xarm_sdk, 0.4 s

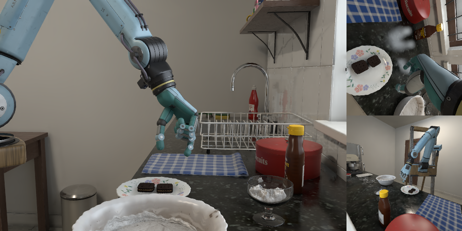R 556 -396 135, -38 -21 -90, 89 -36 -29, 34, tips 15 13 124, 15 80 125, 6 44 74, -10 40 66, -21 39 60. Camera 73 -988 316, 62 77 -13, 78 -63 0
arm.set_servo_cartesian([556.1, -395.9, 134.9, -161.9, 18.7, 74.1])
arm.set_gripper_position(299)
arm.move_thumb(15.3, 13.4, 124.3)
arm.move_index(14.8, 80.4, 125.5)
arm.move_middle(6.0, 43.8, 74.3)
arm.move_ring(-9.7, 40.2, 66.3)
arm.move_little(-21.1, 39.2, 59.7)

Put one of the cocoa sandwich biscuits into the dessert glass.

arm.set_servo_cartesian([564.4, -398.3, 126.5, -171.8, 14.1, 53.8])
arm.set_gripper_position(300)
arm.move_thumb(15.4, 13.1, 124.3)
arm.move_index(15.3, 79.8, 125.2)
arm.move_middle(6.0, 43.8, 74.4)
arm.move_ring(-9.8, 39.5, 66.3)
arm.move_little(-20.5, 38.8, 59.8)
